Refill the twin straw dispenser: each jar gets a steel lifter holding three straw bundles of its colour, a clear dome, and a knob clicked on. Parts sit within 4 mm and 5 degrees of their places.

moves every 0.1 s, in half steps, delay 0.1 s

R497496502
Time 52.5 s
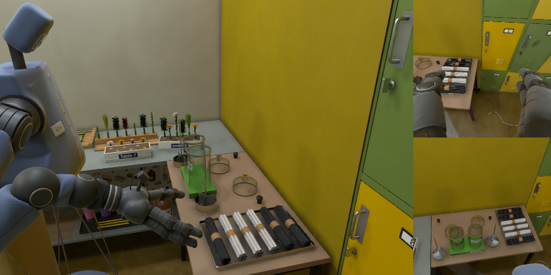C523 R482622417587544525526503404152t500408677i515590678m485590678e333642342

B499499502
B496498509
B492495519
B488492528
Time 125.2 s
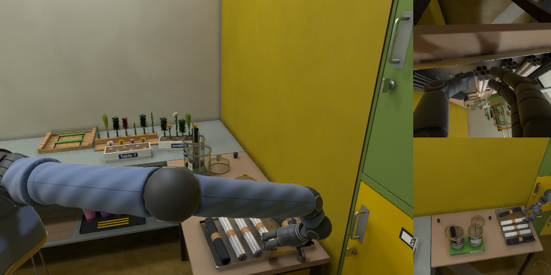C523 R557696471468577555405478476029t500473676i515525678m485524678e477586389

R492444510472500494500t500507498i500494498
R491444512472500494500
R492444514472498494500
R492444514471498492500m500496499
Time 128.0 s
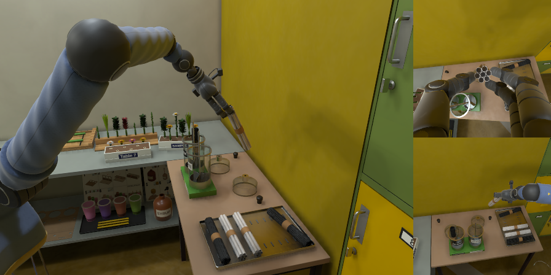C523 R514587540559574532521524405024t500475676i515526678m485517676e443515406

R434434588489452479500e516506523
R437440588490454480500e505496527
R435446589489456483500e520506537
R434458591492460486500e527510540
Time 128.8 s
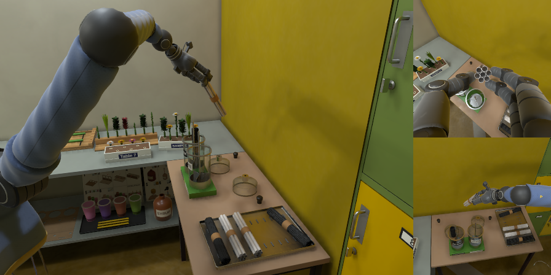C523 R489569576551568553573498432024t500475676i515526678m485517676e445511422

R484508517t500507498m500500501
Rt500505499i500491498m500501501
hold
hold
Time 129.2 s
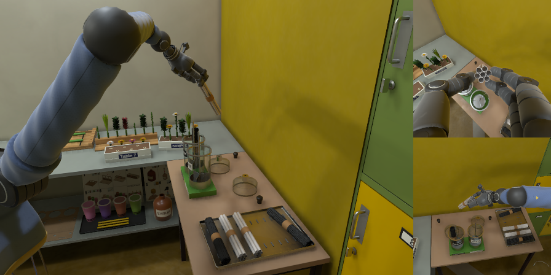C523 R486570581548568556577498436024t500475676i515526678m485518677e446511425

R497492499
R497482499t500503499i500493498m500502500e506492499
R497466499e506474499
R496450498e506462499
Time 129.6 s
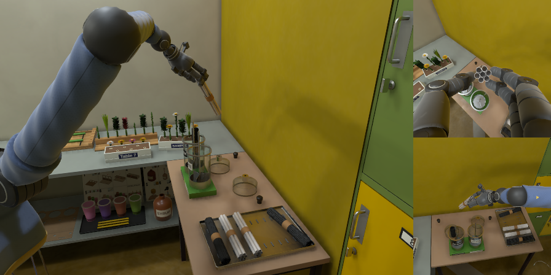C523 R486569582548568556577498436025t500475677i515526679m485518677e445510425

R496442498e502458499
R496446498e502460499
R496452498e506462499
R497456499e509464499
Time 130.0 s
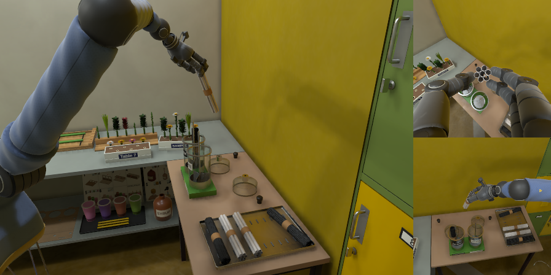C523 R486558581548568556577498436026t500474677i515526679m485520677e445500425

R497456499e507464500
R497456499e507464500
R494464499e512468500
Re512482500
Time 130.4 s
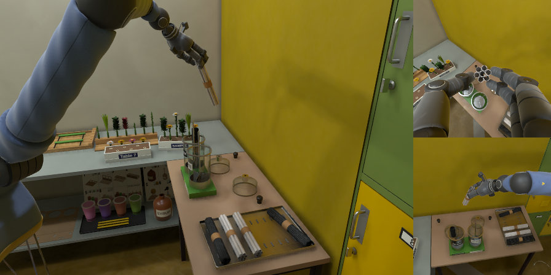C523 R486550581548568556577498436026t500474677i515526679m485520677e445491425

R496494498
hold
hold
hold
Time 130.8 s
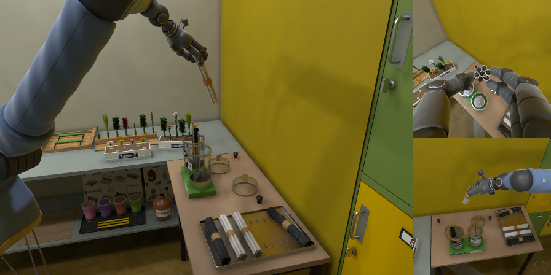C523 R486548581548568556577498436026t500474677i515526679m485520677e446489425

R494498499497500502500
R496506500493500507500
R497514502489500509500e519512523
R498520501486500511500e532522532
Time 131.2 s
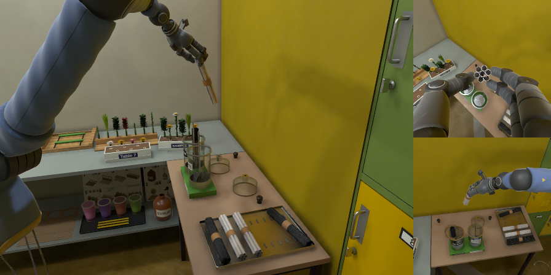C523 R486549581546570554577499436026t500474677i515526679m485520677e445488426

R500526500482500516500e524514542
R498530501478500521500e510500550
R495530503476500522500e512504561
R495532503475500520500e521514567
